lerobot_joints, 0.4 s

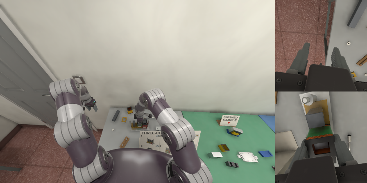R joints -30 48 24 87 0 21 -64, 416 15 109, 0 0 -100, 100 8 0, 54. L joints 31 36 20 84 0 40 -37, 445 422 229, 0 0 -100, -9 -100 0, 50. Torso joints 827. Base. Camera 25 8 905, 70 4 -71, 6 -100 0
{"right_j1.pos": -29.9, "right_j2.pos": 47.7, "right_j3.pos": 24.1, "right_j4.pos": 87.4, "right_j5.pos": -0.3, "right_j6.pos": 20.8, "right_j7.pos": -64.2, "right_grip.pos": 57, "left_j1.pos": 31.3, "left_j2.pos": 36.5, "left_j3.pos": 19.6, "left_j4.pos": 83.5, "left_j5.pos": 0.2, "left_j6.pos": 40.4, "left_j7.pos": -36.6, "left_grip.pos": 53, "t1.pos": 827.3, "forward.pos": 0.0, "left.pos": 0.0, "turn_left.pos": 0.0}

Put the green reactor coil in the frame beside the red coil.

{"right_j1.pos": -29.8, "right_j2.pos": 51.2, "right_j3.pos": 24.8, "right_j4.pos": 85.0, "right_j5.pos": -0.3, "right_j6.pos": 18.8, "right_j7.pos": -64.3, "right_grip.pos": 46, "left_j1.pos": 31.3, "left_j2.pos": 36.5, "left_j3.pos": 19.6, "left_j4.pos": 83.6, "left_j5.pos": 0.2, "left_j6.pos": 40.4, "left_j7.pos": -36.6, "left_grip.pos": 53, "t1.pos": 827.5, "forward.pos": 0.0, "left.pos": 0.0, "turn_left.pos": 0.0}
